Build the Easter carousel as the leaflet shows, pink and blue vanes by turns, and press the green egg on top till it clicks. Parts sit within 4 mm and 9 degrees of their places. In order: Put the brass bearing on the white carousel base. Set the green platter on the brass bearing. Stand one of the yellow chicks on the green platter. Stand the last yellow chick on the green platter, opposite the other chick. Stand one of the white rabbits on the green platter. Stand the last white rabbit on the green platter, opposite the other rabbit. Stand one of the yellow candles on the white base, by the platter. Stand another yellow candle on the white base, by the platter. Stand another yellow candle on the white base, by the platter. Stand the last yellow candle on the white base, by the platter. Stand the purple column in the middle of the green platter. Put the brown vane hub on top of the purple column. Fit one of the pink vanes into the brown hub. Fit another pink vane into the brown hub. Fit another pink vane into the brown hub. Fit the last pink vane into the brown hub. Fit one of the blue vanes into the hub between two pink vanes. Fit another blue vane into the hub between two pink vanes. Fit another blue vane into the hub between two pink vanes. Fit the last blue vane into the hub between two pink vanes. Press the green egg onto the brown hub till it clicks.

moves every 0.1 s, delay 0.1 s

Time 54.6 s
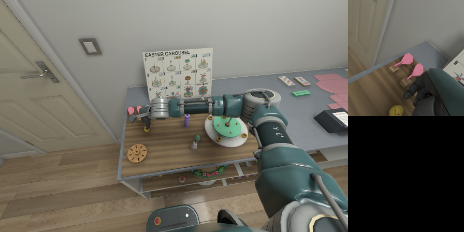C552 R463636343483598490448499586019t515523624i515571625m506544574r490540566l478539559e566576317

R499520502
R499517501
R499511499
hold
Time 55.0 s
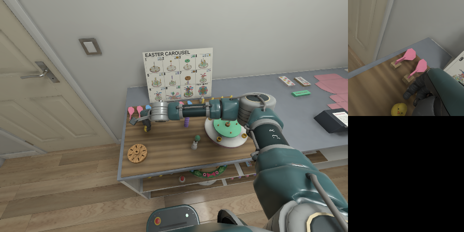C552 R462644344484598490448500586019t515523624i515571625m506544574r490540566l478539559e564580316

hold
hold
R500500499t500505500i500495500
hold
Ri500494500
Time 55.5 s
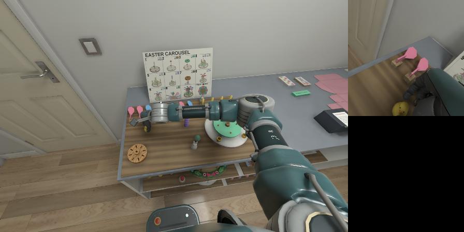C552 R462644344483598490448500586014t515527624i515567626m506544574r490540566l478539559e564580316

R500499499t500504500i500494500
Rt500504500i500494500
Rt500504500i501494500
Rt500504500i501494500
